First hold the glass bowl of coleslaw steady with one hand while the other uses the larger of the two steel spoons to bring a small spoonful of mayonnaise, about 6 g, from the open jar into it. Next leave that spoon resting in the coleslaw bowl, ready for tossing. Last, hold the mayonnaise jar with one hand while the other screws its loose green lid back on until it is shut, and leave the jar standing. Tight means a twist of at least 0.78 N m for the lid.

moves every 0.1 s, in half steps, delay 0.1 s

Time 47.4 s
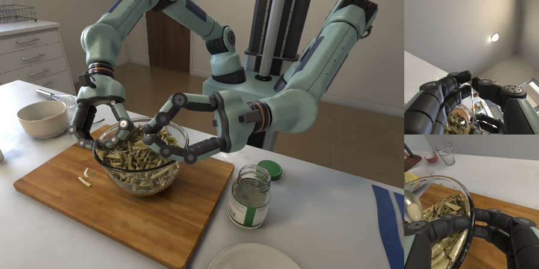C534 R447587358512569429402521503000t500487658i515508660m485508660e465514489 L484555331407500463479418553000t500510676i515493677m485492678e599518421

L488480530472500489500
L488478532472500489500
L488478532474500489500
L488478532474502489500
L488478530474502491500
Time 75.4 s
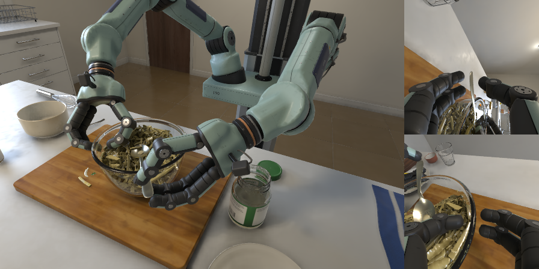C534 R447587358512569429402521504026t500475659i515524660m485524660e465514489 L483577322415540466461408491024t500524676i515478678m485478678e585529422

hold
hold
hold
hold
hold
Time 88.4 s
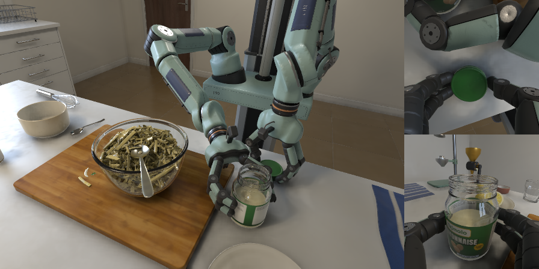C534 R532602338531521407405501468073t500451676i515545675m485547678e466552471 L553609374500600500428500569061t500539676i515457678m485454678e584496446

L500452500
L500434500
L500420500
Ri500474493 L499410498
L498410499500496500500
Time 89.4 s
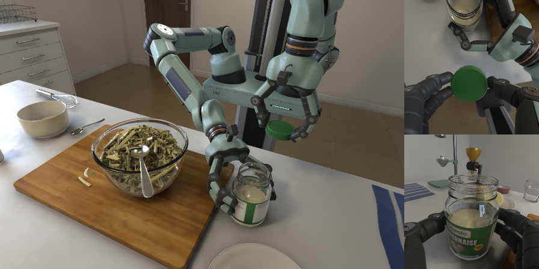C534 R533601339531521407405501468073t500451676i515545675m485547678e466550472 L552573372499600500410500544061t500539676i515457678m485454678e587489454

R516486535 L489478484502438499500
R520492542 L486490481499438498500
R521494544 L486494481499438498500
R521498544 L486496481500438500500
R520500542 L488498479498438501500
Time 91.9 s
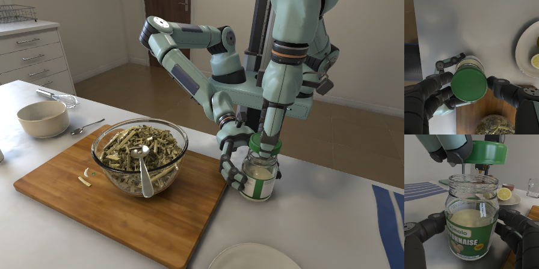C534 R540602356531521407405501468073t500451676i515546675m485547678e462546475 L541574355500600500469500405061t500539676i515457678m485454678e572517436

hold
hold
hold
hold
hold
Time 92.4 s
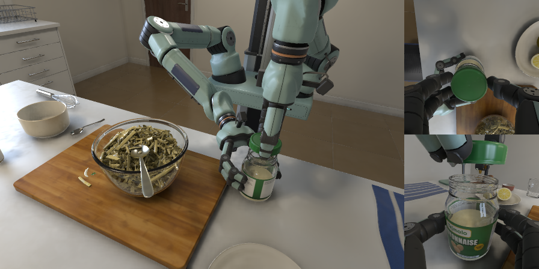C534 R540602356531521407405501468073t500451676i515546675m485547678e462546475 L541574355500600500469500405061t500539676i515457678m485454678e572517436

hold
hold
hold
hold
hold
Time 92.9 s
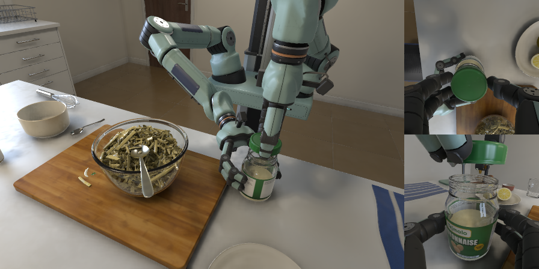C534 R540602356531521407405501468073t500451676i515546675m485547678e462546475 L541574355500600500469500405061t500539676i515457678m485454678e572517436

hold
hold
hold
hold
hold
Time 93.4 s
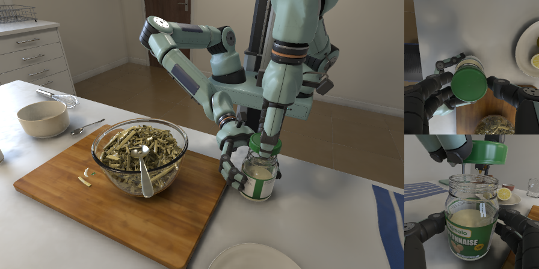C534 R540602356531521407405501468073t500451676i515546675m485547678e462546475 L541574355500600500469500405061t500539676i515457678m485454678e572517436

hold
hold
Ri500475495
hold
hold
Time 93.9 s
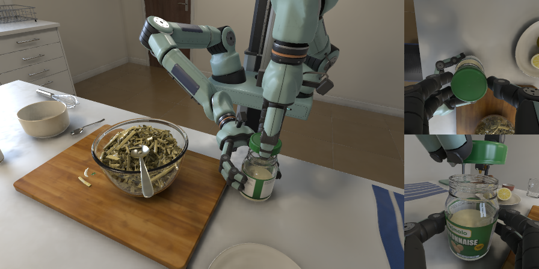C534 R540602356531521407405501468073t500451676i515546675m485547678e462546475 L541574355500600500469500405061t500539676i515457678m485454678e572517436

hold
hold
hold
hold
hold
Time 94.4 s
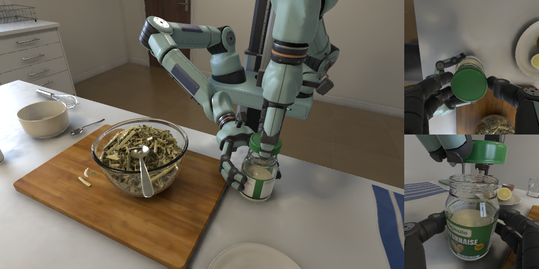C534 R540602356531521407405501468073t500451676i515546675m485547678e462546475 L541574355500600500469500405061t500539676i515457678m485454678e572517436

hold
hold
hold
hold
hold
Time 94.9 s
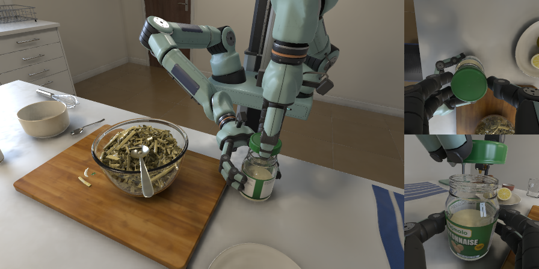C534 R540602356531521407405501468073t500451676i515546675m485547678e462546475 L541574355500600500469500405061t500539676i515457678m485454678e572517436

Lt500470491
hold
hold
hold
hold
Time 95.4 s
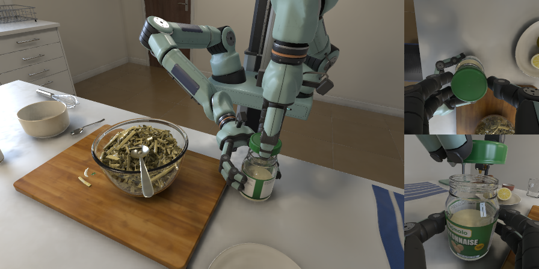C534 R540602356531521407405501468073t500451676i515546675m485547678e462546475 L541574355500600500469500405061t500539676i515457678m485454678e572517436

hold
hold
hold
hold
hold
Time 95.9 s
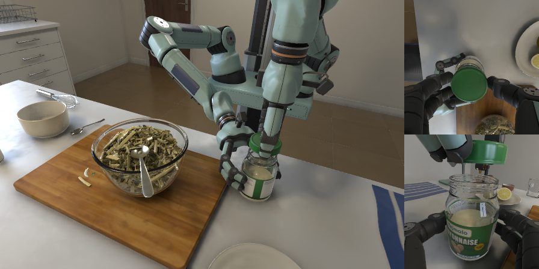C534 R540602356531521407405501468073t500451676i515546675m485547678e462546475 L541574355500600500469500405061t500539676i515457678m485454678e572517436

hold
hold
hold
hold
hold
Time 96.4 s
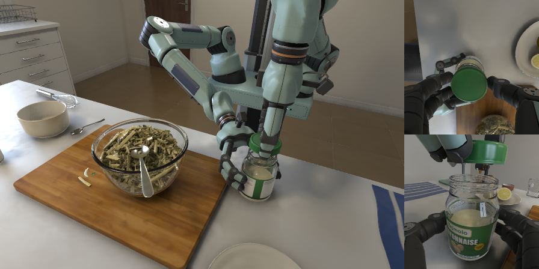C534 R540602356531521407405501468073t500451676i515546675m485547678e462546475 L541574355500600500469500405061t500539676i515457678m485454678e572517436

hold
hold
hold
L501504502
L501510504
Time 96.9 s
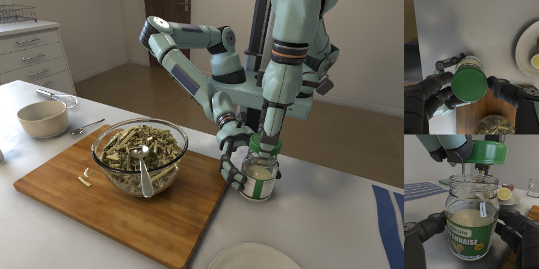C534 R540602356531521407405501468073t500451676i515546675m485547678e462546475 L541574355500600500469500405061t500539676i515457678m485454678e572517437

L501516504
L501520504
L501522504
L501518502
L501514502
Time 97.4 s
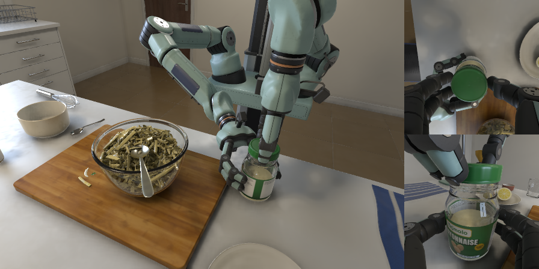C534 R540602356531521407405501468073t500451676i515546675m485547678e462546475 L541579355500600500469500405061t500539676i515457678m485454678e570516439

L501516502
L498516501
L498518501
hold
L500504500500500500500
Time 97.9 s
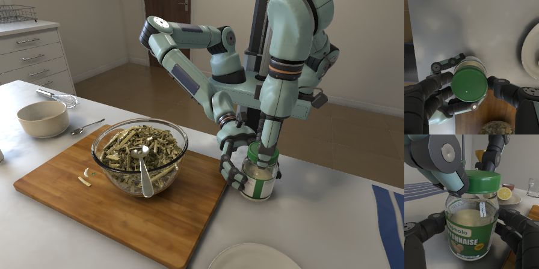C534 R540602356531521407405501468073t500451676i515546675m485547677e462546475 L541581356500600500469500405061t500539676i515457677m485455678e570516439

L502504499
hold
hold
hold
hold
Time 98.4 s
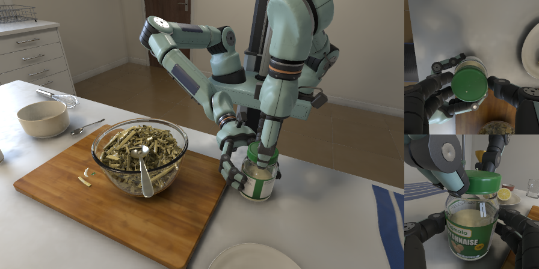C534 R540602356531521407405500468073t500451676i515546675m485547677e462546475 L541581356500600500469500405061t500539676i515457677m485455678e570516439

hold
L500504500500538500500e498500501
L498506499500576500500
L498506499500596500500
L496506501500598500500
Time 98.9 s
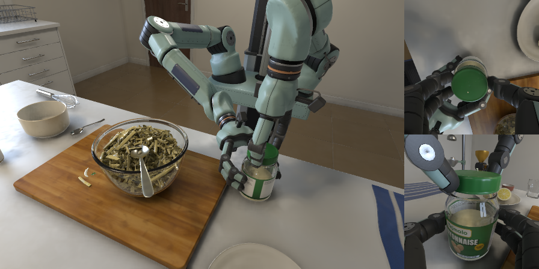C534 R540602356531521407405500468073t500451676i515546675m485547677e462546475 L540581356500600501432501427061t500539676i515457677m485455678e571516439

L496506501498598501500
L497506503498598501500
L497506503501598502500
L497506503501598502500
L499506502501598502500
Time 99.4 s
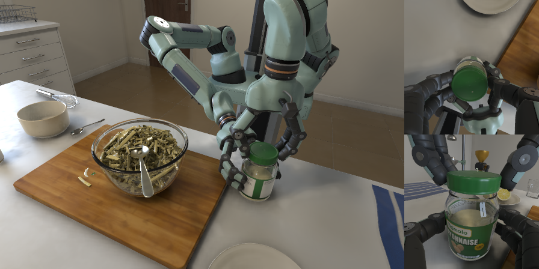C534 R540602356531521407405500468073t500451676i515546675m485547677e462546475 L540581356501600500401501514061t500540676i515458677m485455677e575513438

L499504504501598502500
L499504504501598502500
L502506506502598501500
L502504506502598501500
L504504505502596501500
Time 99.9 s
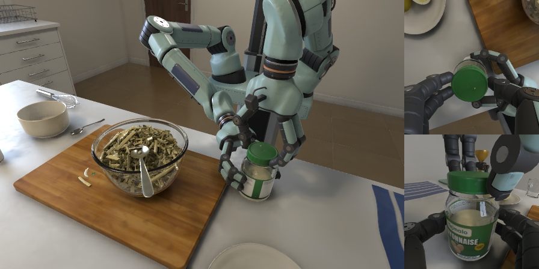C534 R540602356531521407405500468073t500452676i515546675m485547677e462546475 L539581357501600499440501580061t500540676i515457677m485455677e579510437

L504504505502596501500
L503504503502598501500
L505504503502598501500
L505504503502598501500
L505504503502598499500
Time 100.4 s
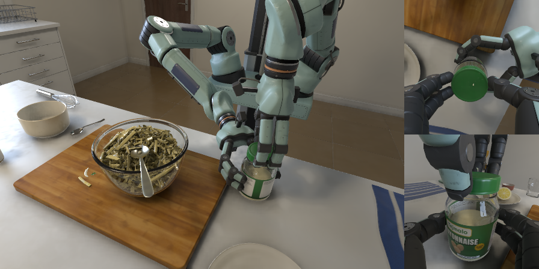C534 R540602357531521407405501468073t500452676i515546675m485547677e462546476 L540582358500600499523501597061t500540676i515458677m485455677e584507435

L505504503502596499500
L504504501502594499500
L504504501504592499500
L504504499503592497500
L504504499501594498500
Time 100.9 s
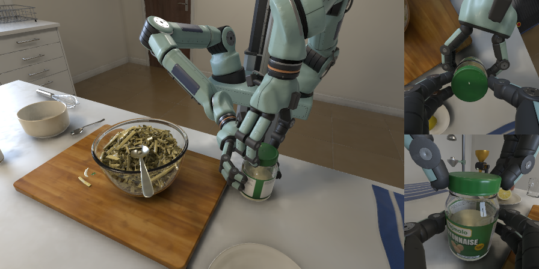C534 R541602356531521407405501468073t500451676i515546675m485547677e462546475 L541582358500600499588501548061t500540676i515458677m485455677e589506433

L506506498502594499500
L506506498502574499500
L504504499501538498500
hold
L501504502
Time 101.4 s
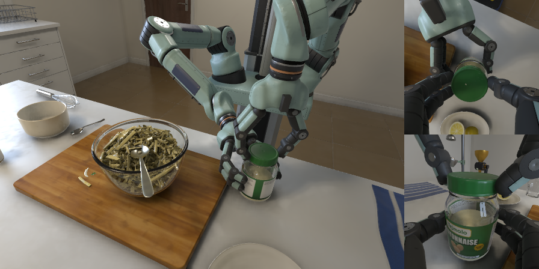C534 R541602356530521407405501469073t500451676i515546675m485547677e462546475 L541582357499600500600501501061t500540676i515457677m485455677e591507431

hold
hold
L502506499499540498500
L504508499499572498500
L504508499501562498500e499508496
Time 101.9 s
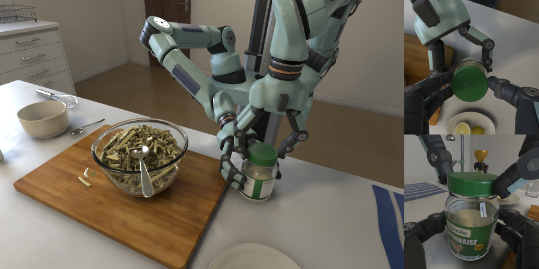C534 R540602356530521407405501470072t500452676i515546675m485547677e463546475 L541582357499600499598501478061t500539676i515457677m485455677e592507431

hold
Ri500476497m500473494
hold
hold
hold
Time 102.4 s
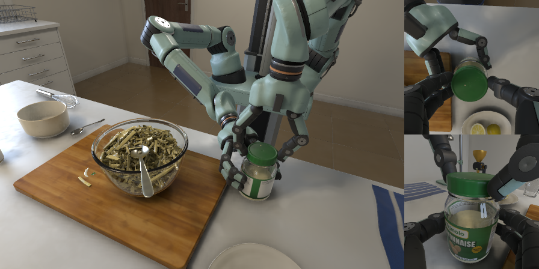C534 R540602356528521406404501471072t500451676i515545675m485546677e463546475 L541582357499600500595501469061t500540676i515457677m485455677e592507431

hold
hold
hold
hold
hold
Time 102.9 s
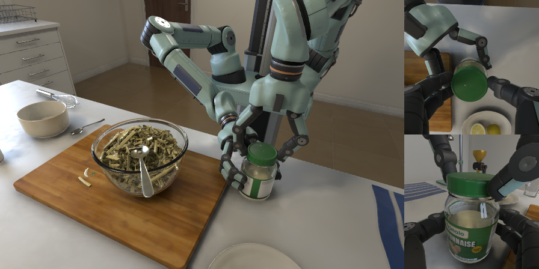C534 R540602356528521406404501471072t500451676i515545675m485546677e463546475 L541582357499600500595501469061t500540676i515457677m485455677e592508430

hold
hold
hold
hold
hold
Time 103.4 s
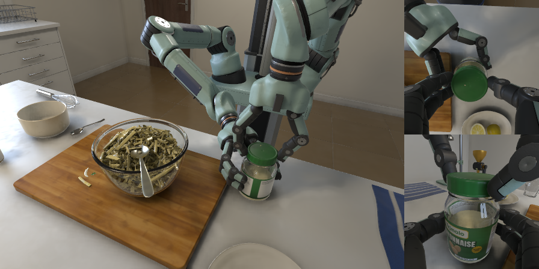C534 R540602356528521406404501471072t500451676i515545675m485546677e463546475 L541582357499600500595501469061t500540676i515457677m485455677e592508430

hold
hold
hold
hold
hold
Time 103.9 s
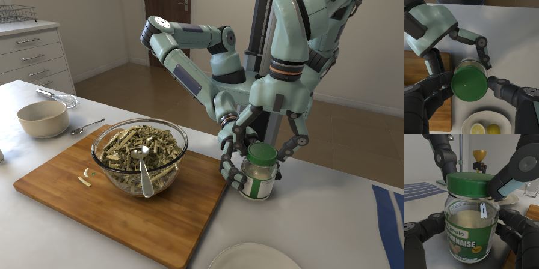C534 R540602356528521406404501471072t500451676i515545675m485546677e463546475 L541582357499600500595501469061t500540676i515457677m485455677e592508430

hold
hold
hold
hold
hold
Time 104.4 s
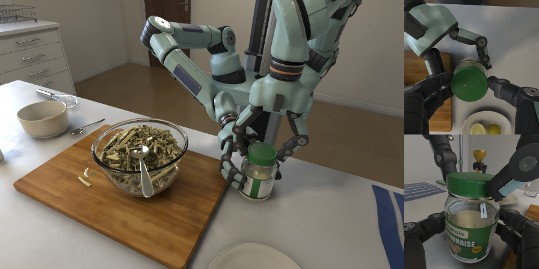C534 R540602356528521406404501471072t500451676i515545675m485546677e463546475 L541582357499600500595501469061t500540676i515457677m485455677e592508430

hold
hold
hold
hold
hold
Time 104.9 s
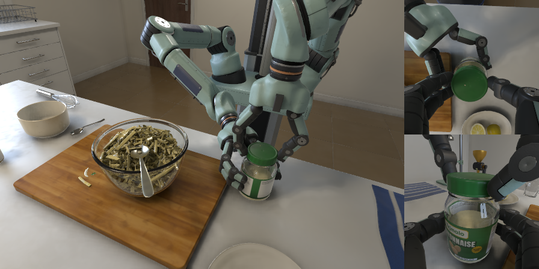C534 R540602356528521406404501471072t500451676i515545675m485546677e463546475 L541582357499600500595501469061t500540676i515457677m485455677e592508430

Rt500526494i500482497m500479496 L502504499499504498500t500476494i500520496m500521496
Rt500509499i500494500m500493500 L500502500500502500500t500492498i500507499m500507499
Rt500500501i500500501m500500501 L500500500500502500500t500501500i500500501m500500501
Rt500499501i500501502 Li500499500m500499500
R501500502i500501502m500501501 Li500499500m500499500
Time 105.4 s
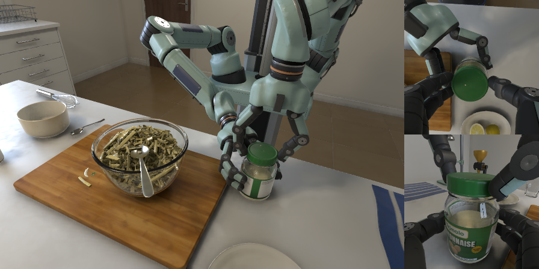C534 R540602356530521407405500470076t500449677i515547676m485548677e463546475 L541582357498600501595502470065t500542676i515456678m485454678e592507430

Rt500501500 Lt500499500i500499500m500499500
Rt500498500i500502501m500503501 L500496500t500502500i500497500m500497500
R499500502t500495500i500506501m500506500 L500490500t500509500i500493500m500493500
R497498505500502500500t500490500i500509501m500509500 L500480500t500514500i500489500m500490500
R495494512500506500500t500488500i500512500m500510500 L500468500t500515500i500490500m500490500
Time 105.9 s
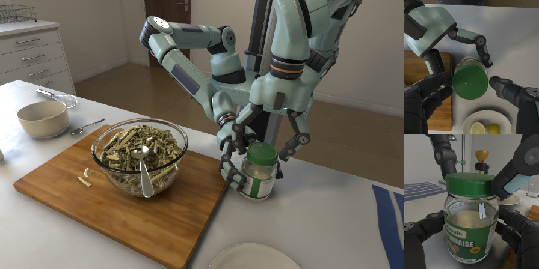C534 R540602357530521407405501469086t500444677i515552678m485553678e462546476 L541580357499600500595501469079t500550677i515449678m485448678e592507431

R494492523500506500500t500489500i500512500m500511500 L500456500t500508500i500495500m500495500
R491490534t500494500m500508500 L501444502i500499500m500499500
R489488541 L501436502t500499500m500501500
R488484545 L500430500m500502500
R487480548 L502434499
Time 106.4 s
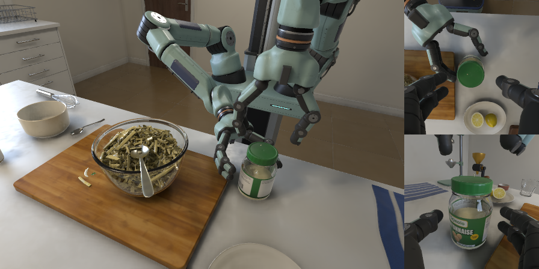C534 R537599365528521406404501472107t500434677i515564679m485564678e458542480 L541565357498600500595502469091t500557677i515444678m485443678e590508431

R487476549 L502440499
R484470554 L502454499
R483464557 L500472500
R484462554 L501488502
R487464549
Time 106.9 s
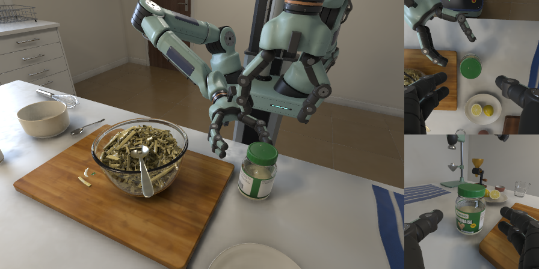C534 R533591379528521406404501472108t500434677i515564678m485564678e452532491 L542554357498600500595502469090t500557677i515444678m485444678e586514429

R490474538
R493484525
R497492511
hold
hold
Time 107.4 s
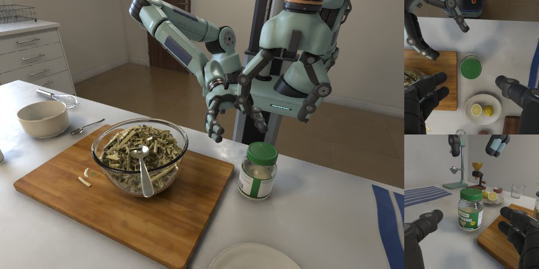C534 R532586385528521406404501471108t500434677i515564678m485564678e450527496 L542554357499600500595501469090t500557677i515444678m485444678e586514429

hold
hold
hold
hold
hold
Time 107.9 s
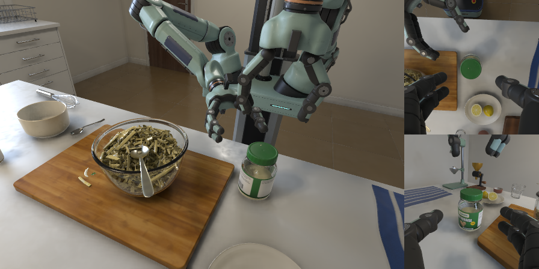C534 R532586385528521406404501471108t500434677i515564678m485564678e450527496 L542554357499600500595501469090t500557677i515444678m485444678e586514429

hold
hold
hold
hold
hold
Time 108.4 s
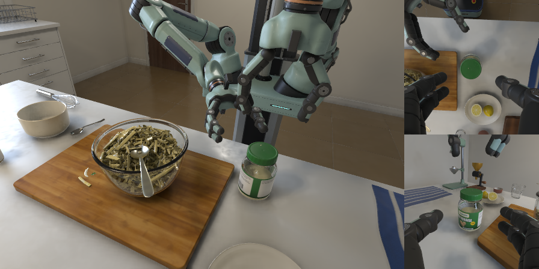C534 R532587385528521406404501471108t500434677i515564678m485564678e450527496 L542554357499600500595501469090t500557677i515444678m485444678e586514429

hold
hold
hold
hold
hold
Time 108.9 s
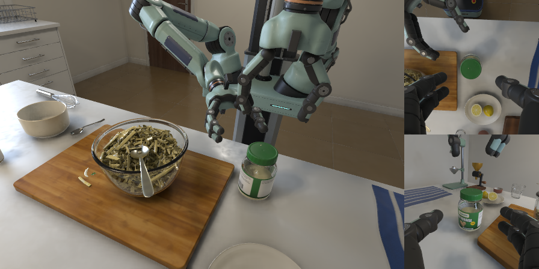C534 R532587385528521406404501471108t500434677i515564678m485564678e450527496 L542554357499600500595501469090t500557677i515444678m485444678e586514429

hold
hold
hold
hold
hold
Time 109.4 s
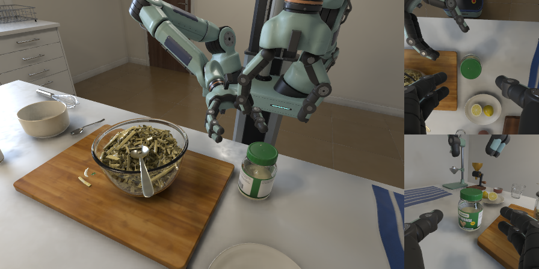C534 R532587385528521406404501471108t500434677i515564678m485564678e450527496 L542554357499600500595501469090t500557677i515444678m485444678e586514429

hold
hold
hold
hold
hold
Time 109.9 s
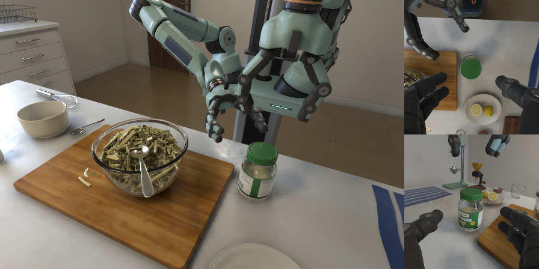C534 R532587385528521406404501471108t500434677i515564678m485564678e450527496 L542554357499600500595501469090t500557677i515444678m485444678e586514429

hold
hold
hold
hold
hold
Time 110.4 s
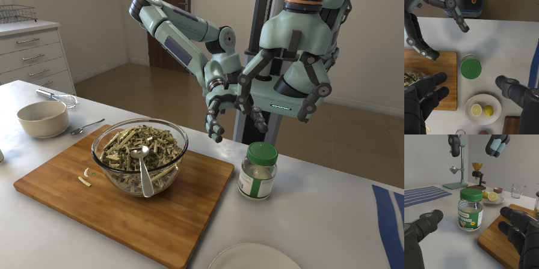C534 R532587385528521406404501471108t500434677i515564678m485564678e450527496 L542554357499600500595501469090t500557677i515444678m485444678e586514429

hold
hold
hold
hold
hold
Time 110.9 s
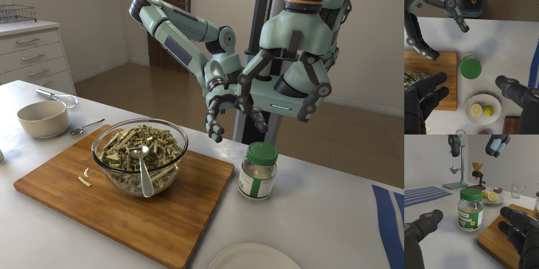C534 R532587385528521406404501471108t500434677i515564678m485564678e450527496 L542554357499600500595501469090t500557677i515444678m485444678e586514429

hold
hold
hold
hold
hold
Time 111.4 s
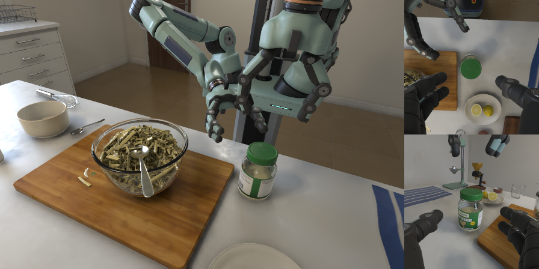C534 R532587385528521406404501471108t500434677i515564678m485564678e450527496 L542554357499600500595501469090t500557677i515444678m485444678e586514429

hold
hold
hold
hold
hold
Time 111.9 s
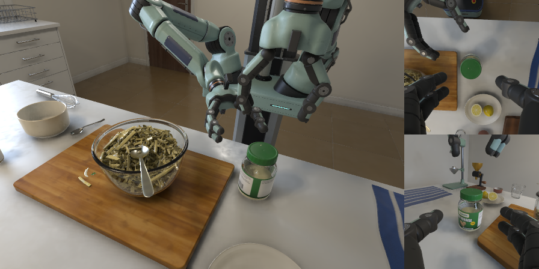C534 R532587385528521406404501471108t500434677i515564678m485564678e450527496 L542554357499600500595501469090t500557677i515444678m485444678e586514429

hold
hold
hold
hold
hold
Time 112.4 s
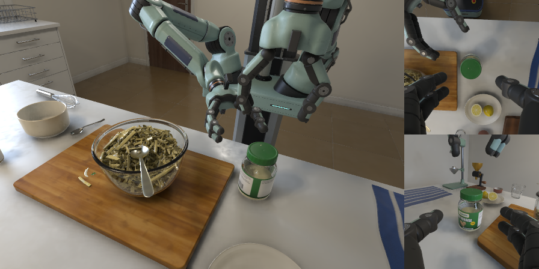C534 R532587385528521406404501471108t500434677i515564678m485564678e450527496 L542554357499600500595501469090t500557677i515444678m485444678e586514429

done
